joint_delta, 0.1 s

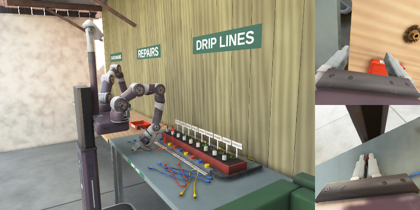R joints 0 56 26 111 21 36 -5, 171 -141 36, -71 22 -67, 30 95 -2, 11. L joints 43 24 23 106 0 26 -43, 323 433 155, 0 0 -100, 0 100 0, 94. Torso joints 778. Base. Camera -421 -1693 636, 45 88 -17, 89 -46 -4

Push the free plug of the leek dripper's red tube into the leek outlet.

R474415512566498422494489 B500500500
